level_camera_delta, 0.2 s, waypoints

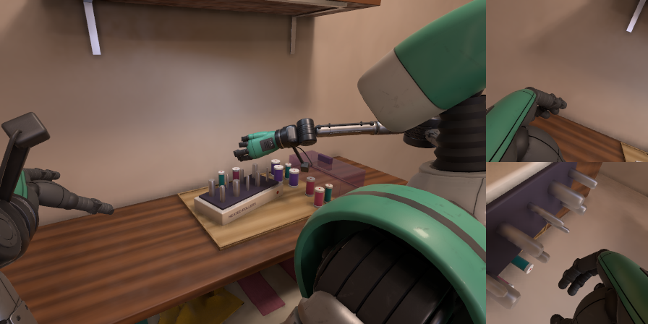R 6 295 887, -47 31 82, -83 16 -54, 32, tips 15 23 124, 24 71 126, 6 70 125, -10 40 66, -21 39 59. L -254 192 383, 26 48 84, 88 24 -41, 96, tips 15 12 123, 21 -106 124, 4 -106 125, -13 -107 122, -28 -104 102. Base. Camera 452, 0 35 94, 100 1 0

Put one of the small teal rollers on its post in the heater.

R472516513477510491501t500500500i500500500m500500500r500500500l500500500 L500500500500500500500 B500500500
